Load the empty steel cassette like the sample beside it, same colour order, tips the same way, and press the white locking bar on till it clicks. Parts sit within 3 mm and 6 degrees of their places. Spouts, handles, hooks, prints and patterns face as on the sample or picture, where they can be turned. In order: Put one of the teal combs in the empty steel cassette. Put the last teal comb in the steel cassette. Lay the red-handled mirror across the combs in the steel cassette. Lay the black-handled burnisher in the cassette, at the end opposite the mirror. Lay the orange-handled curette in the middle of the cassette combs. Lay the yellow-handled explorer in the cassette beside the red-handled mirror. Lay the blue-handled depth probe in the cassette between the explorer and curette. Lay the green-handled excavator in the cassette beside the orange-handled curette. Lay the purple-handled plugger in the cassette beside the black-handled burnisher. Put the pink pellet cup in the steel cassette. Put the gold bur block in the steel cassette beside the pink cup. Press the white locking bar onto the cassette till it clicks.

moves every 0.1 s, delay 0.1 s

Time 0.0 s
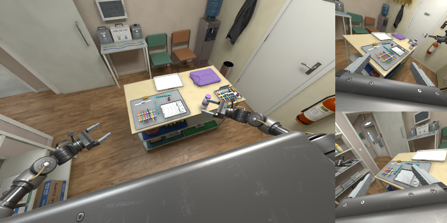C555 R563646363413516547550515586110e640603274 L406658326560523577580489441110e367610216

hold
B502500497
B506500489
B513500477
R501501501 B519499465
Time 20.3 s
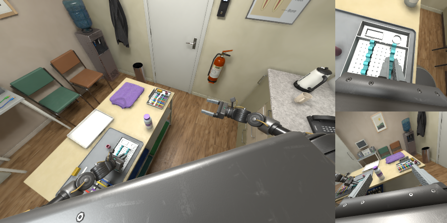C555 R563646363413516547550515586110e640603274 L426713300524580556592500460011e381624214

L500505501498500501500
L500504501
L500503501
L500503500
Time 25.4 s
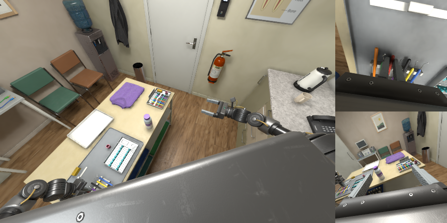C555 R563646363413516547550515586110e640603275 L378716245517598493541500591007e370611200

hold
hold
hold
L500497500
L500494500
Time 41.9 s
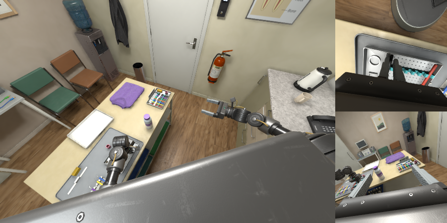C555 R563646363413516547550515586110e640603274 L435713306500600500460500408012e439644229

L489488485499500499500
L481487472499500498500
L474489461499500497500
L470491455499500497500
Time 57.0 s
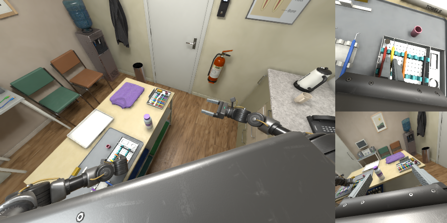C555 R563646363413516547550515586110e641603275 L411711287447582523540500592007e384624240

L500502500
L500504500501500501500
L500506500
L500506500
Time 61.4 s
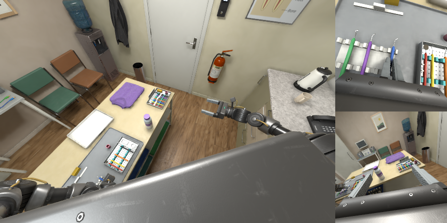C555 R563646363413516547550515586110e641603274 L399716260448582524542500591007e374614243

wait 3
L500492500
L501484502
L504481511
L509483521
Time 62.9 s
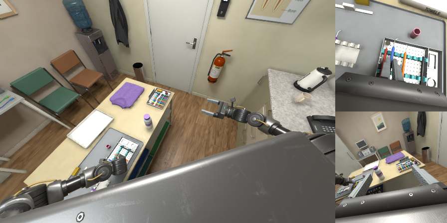C555 R563646363413516547550515586110e640603274 L412709289447582522540501592007e386625240

L502506506
L500503502
L501501501
hold
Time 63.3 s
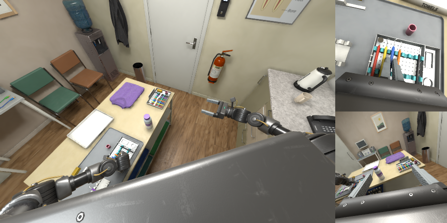C555 R563646363413516547550515586110e641603275 L413711292447582522540501592007e387626242

hold
L500500500
hold
hold
L500501499501500500500
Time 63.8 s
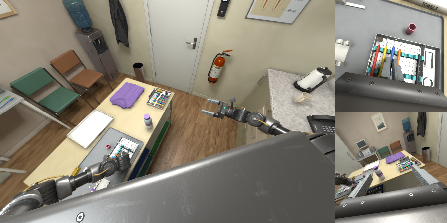C555 R563646363413516547550515586110e641603275 L413711292448582522540501592007e387626242

L500503500
L500505500501500501500
L500506500
L500506499
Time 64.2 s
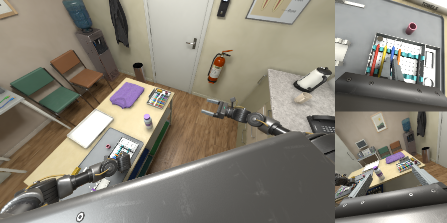C555 R563646363413516547550515586110e641603274 L413713292447581523540500592007e388626244

L500505500
hold
L500502500500500500510
L500501500500500500505
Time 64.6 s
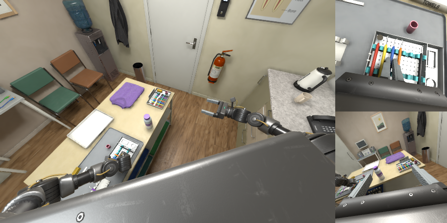C555 R563646363413516547550515586110e641603275 L413715292447581523540500592007e388626244

hold
hold
hold
hold
L500492500
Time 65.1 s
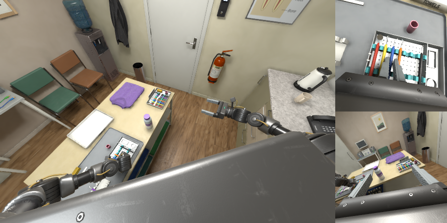C555 R563646363413516547550515586110e641603274 L413715292447581523540500592012e389626244

L499484498
L494480487499500499500
L489482475499500498500
L483485462499500497500
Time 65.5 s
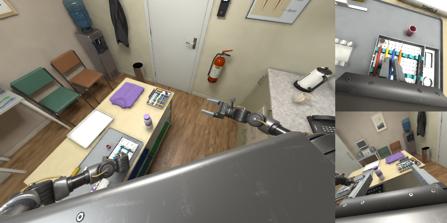C555 R563646363413516547550515586110e640603274 L411708287448582523540500592012e383623239

L480489455499500496500
L478494451498500496500
L478498450498500496500
L479501451498500496500
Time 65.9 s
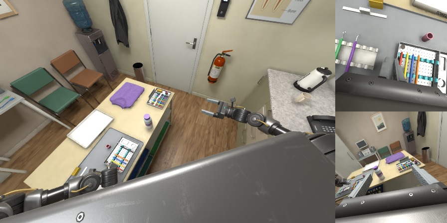C555 R563646363413516547550515586110e641603275 L403705269453585521540499592012e370613232

L479503451498500496500
L478505451498500496500
L478506450497500496500e488479516
L479508450497500496500e493489503
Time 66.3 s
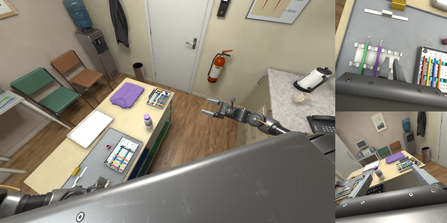C555 R563646363413516547550515586110e641603274 L394706249458588520540499592012e363603239

L480510452497500497500e495497486
L486510467499500498500e497501482
L492509480e499503484
L496506492500500499500e500502489
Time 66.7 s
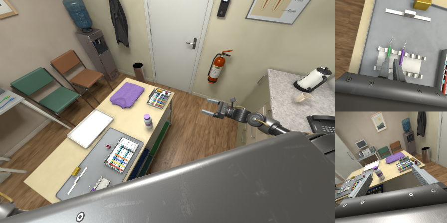C555 R563646363413516547550515586110e641603275 L388710236461590518540500592012e362603234

L499503497e499501492
Le499500493
hold
hold
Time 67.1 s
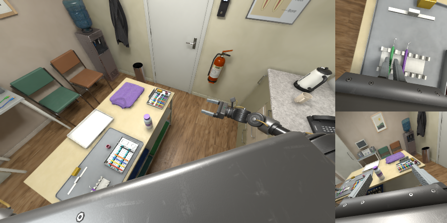C555 R563646363413516547550515586110e640603274 L388711234461591517540500592012e361603230

L499500500
hold
hold
hold
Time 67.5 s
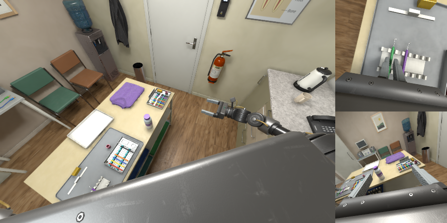C555 R563646363413516547550515586110e640603274 L388711234461591517540500592012e361603230

L500503500e500501494
L499507500499501500500e501503491
L499511500e502505490
L500511500e504506493
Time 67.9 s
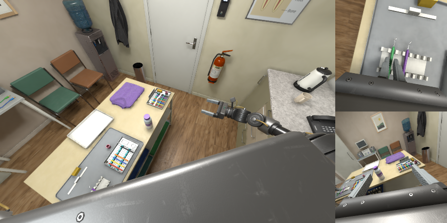C555 R563646363413516547550515586110e640603275 L387713235461591517541500591012e362604228

L501508500e503505493
L500504501e502503494
L500502500
hold
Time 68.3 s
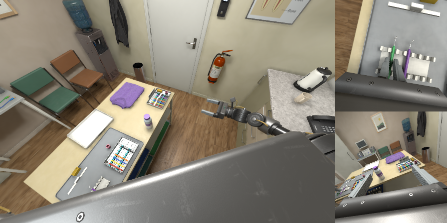C555 R563646363413516547550515586110e640603274 L387716235461591517541500591012e363605225

hold
L500500500500500500488
hold
Le500500495
hold
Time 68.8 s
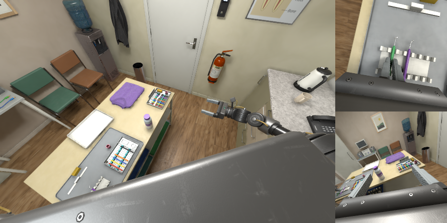C555 R563646363413516547550515586110e640603274 L388716235461591517541500591007e363605225

L500500499
hold
hold
L500492500e496496494
L501484502e494492490
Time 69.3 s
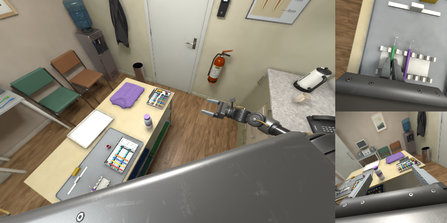C555 R563646363413516547550515586110e640603274 L388716234461591517541500591007e362605223

L505481512e494492495
L511483525
L517487539
L520490546
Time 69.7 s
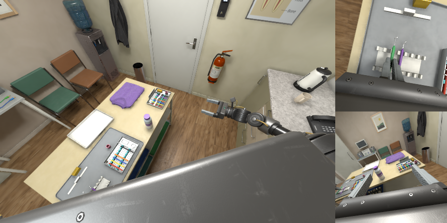C555 R563646363413516547550515586110e641603275 L391709241461591517541500591007e361603224

L522493549
L522494549
L522495549
L521496549
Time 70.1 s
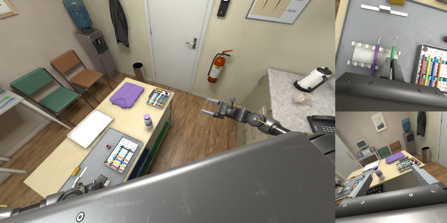C555 R563646363413516547550515586110e641603274 L400706261461591517541501591007e368612219

L521497551501499500500
L521498552
L521502551
L521505550
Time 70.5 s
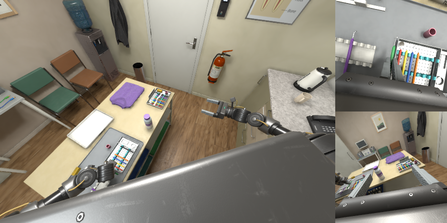C555 R563646363413516547550515586110e641603275 L408705280461591517540500592007e383626222

L520508548
L519511544500500500500
L514511531
L508509518
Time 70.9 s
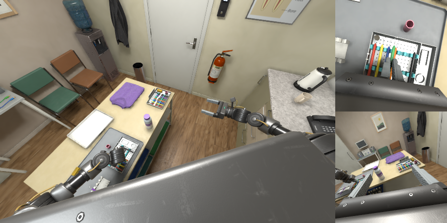C555 R563646363413516547550515586110e641603274 L416709299461591516540501592007e394631236

L503506507
hold
L500501501
hold
